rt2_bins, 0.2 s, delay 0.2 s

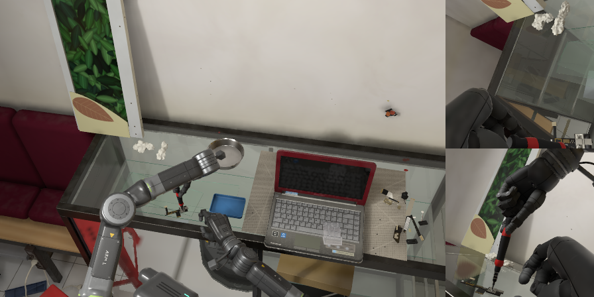R 498 61 46, 38 72 -57, 62 26 74, 6, tips 17 32 106, 18 62 107, 7 44 75, -10 40 66, -21 39 60. L 556 149 128, -27 16 -95, -47 -88 -1, 3, tips 15 -34 124, 16 -60 126, 6 -44 65, -10 -42 58, -21 -41 53. Camera -336 -265 1422, 64 18 -75, 21 -98 -5

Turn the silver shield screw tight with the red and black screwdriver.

0 128 128 128 128 128 128 239 128 128 128 128 128 128 128 128 128 128 128 128 128 128 128 128 128 127 128 128 128 255 128 128 128 128 128 128 128 128 128 128 128 128 128 128 128
